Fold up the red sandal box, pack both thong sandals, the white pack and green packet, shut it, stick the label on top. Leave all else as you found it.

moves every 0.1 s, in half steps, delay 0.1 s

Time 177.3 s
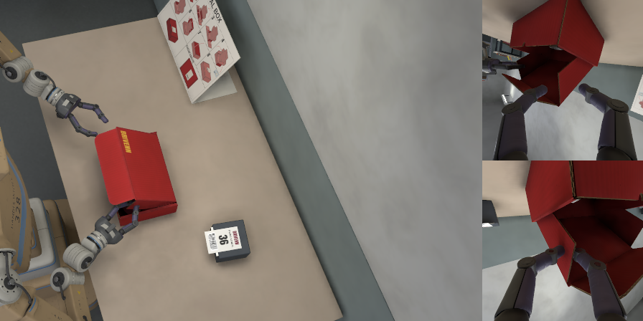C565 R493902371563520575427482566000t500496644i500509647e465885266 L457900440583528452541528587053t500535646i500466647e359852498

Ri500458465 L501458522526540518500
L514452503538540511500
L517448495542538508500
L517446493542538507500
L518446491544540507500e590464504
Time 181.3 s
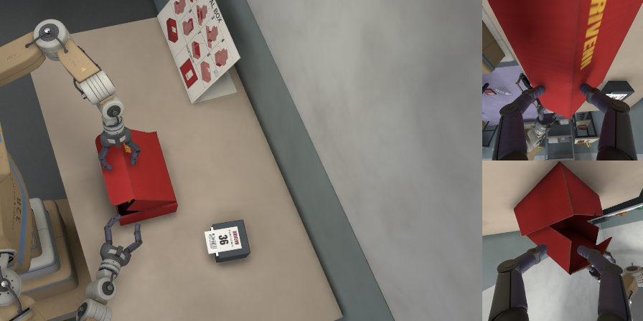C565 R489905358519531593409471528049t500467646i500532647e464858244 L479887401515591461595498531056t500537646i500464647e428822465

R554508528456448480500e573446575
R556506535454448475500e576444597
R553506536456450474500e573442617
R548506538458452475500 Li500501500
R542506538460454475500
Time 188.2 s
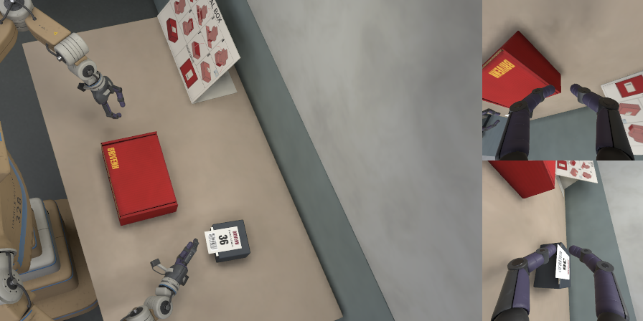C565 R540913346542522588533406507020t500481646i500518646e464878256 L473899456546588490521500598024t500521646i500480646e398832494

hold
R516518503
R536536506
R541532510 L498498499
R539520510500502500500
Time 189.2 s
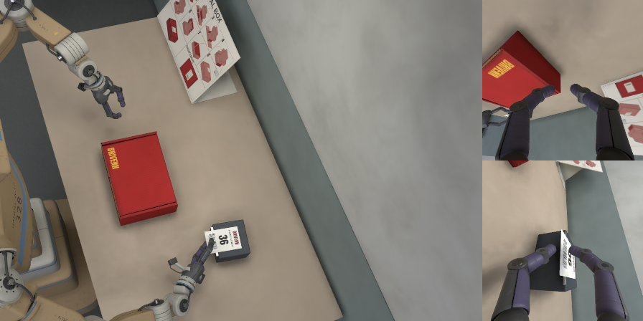C565 R554921349543522588533406507020t500481646i500518646e473879272 L473899456546588490521500598024t500521646i500480646e398832494

Rt500505500i500495500
hold
Rt500505500i500495500
Rt500505500i500495500
Rt500505500i500495500
Rt500505500i500495500
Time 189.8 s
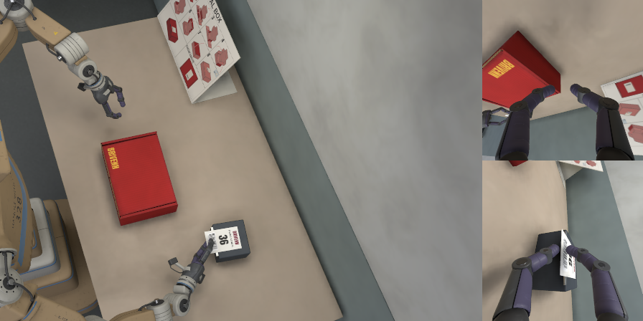C565 R554921349543522588533406507008t500488646i500512647e473879273 L473899456546588490521500598024t500521646i500480646e398832494

Rt500505500i500495500
Rt500505500i500495500
Rt500502498i500496498
Rt500505497i500491496
Rt500508496i500488494
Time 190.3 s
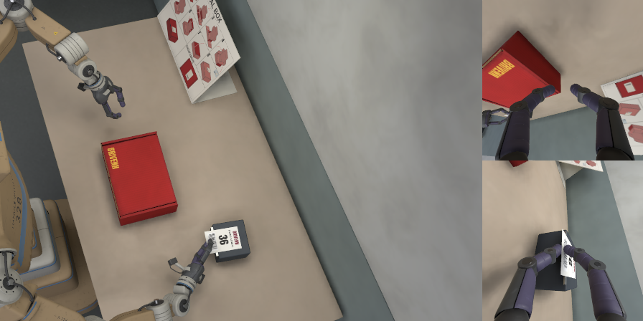C565 R554921349543522588533406507000t500492646i500508647e473879273 L473899456546588490521500598024t500521646i500480646e398832494

Rt500508496
Rt500509496i500488494
hold
hold
hold
R492480497 L529494466
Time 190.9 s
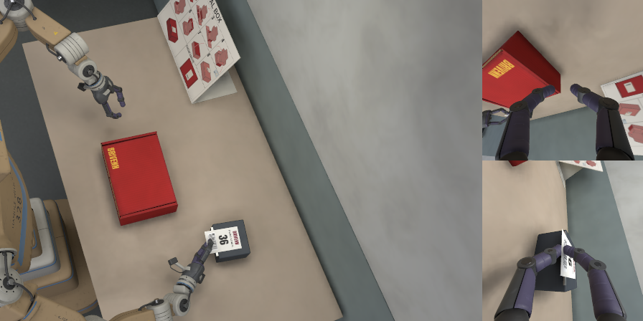C565 R554921349543522588533406507000t500494645i500507646e473879273 L473899456546588490521500598024t500521646i500480646e398832494

R489464496t500505498i500491496 L560492432
R483454494t500505498i500490496 L572492417
R479442493t500504498i500492496 L567492420
R474436495t500502499i500495498 L538494454
R467432497 L510496484
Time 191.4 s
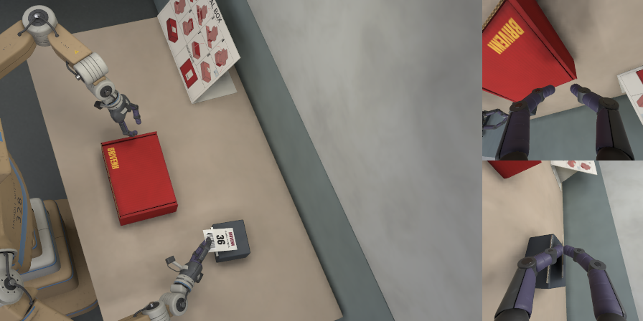C565 R551910348543522587533406507000t500494645i500507646e470877265 L489898439545589490521500598024t500521646i500480646e416831482

R454442498500496500500 L497496501
R437454499
R420472497500494500500t500503499
R407484499501492498500e465486449
R398492500503492499500t500504498i500494497 Le501494498
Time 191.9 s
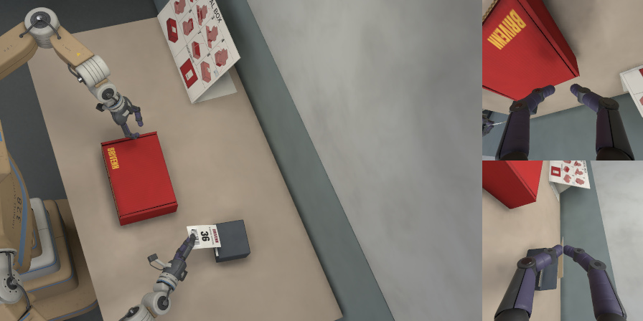C565 R535899347541523589533406509000t500494646i500507646e464872251 L490898438546588490521500598024t500521646i500480646e418831480

R397494502502492501500t500505498i500492497
R402492508500492500500i500491496
R409494518500492500500t500506497i500490495
R420496533i500491496
R430496547502496501500t500503499i500495498
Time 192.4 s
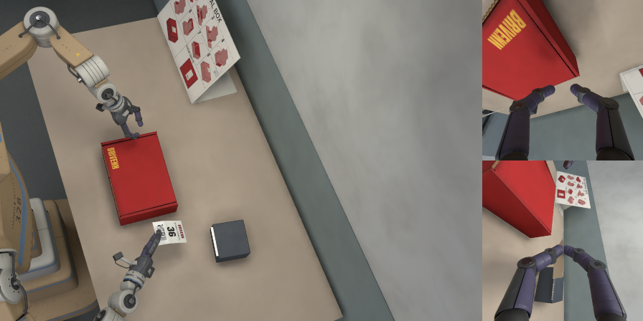C565 R509898350535523591533406511000t500494645i500507646e454868240 L490898438546588490521500598024t500521646i500480646e418830480

R439496563503496499500
R448498575501496498500
R456498588
R460498596
R462500595e522554580
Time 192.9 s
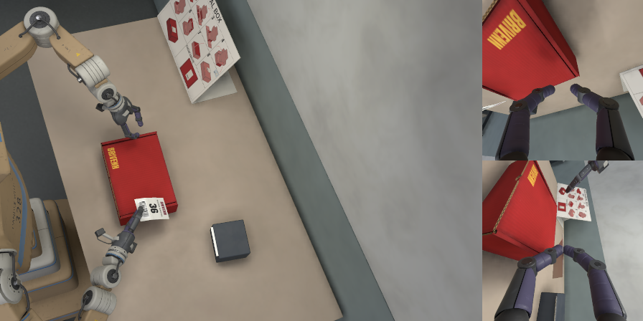C565 R495898369533521592532406510000t500494646i500507646e456879249 L490898438546588490521500598024t500521646i500480646e418830480

R465498592t500504498i500493497
R470502578t500505498i500492497
R473508569t500506497i500491496
R478510556t500505498i500492497
R481514546499500502500t500503499i500495498
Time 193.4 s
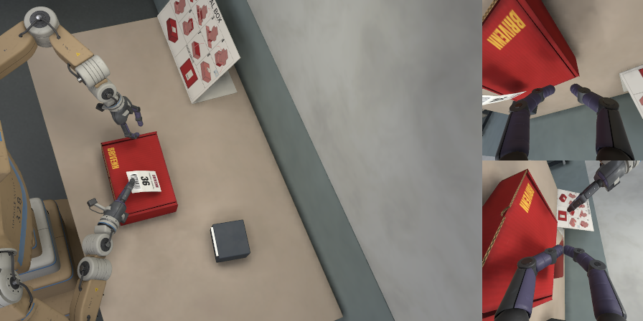C565 R487900392533522592532406510000t500494646i500507646e458893269 L490898439546588490521500598024t500521646i500480646e418830480

R489518526497500509500
R495518507495500515500
R501518498494500517500
R501518498493500519500
R499518497493500519500
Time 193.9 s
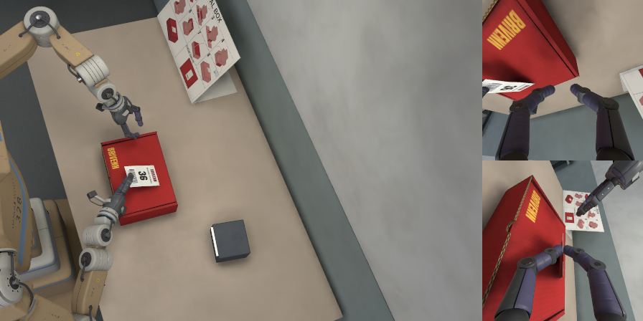C565 R486905397530528591542410514000t500494646i500507646e459895276 L490898439546588490521500598024t500521646i500480646e418830480

R499518497493500519500
R498510499496500511500
hold
hold
hold
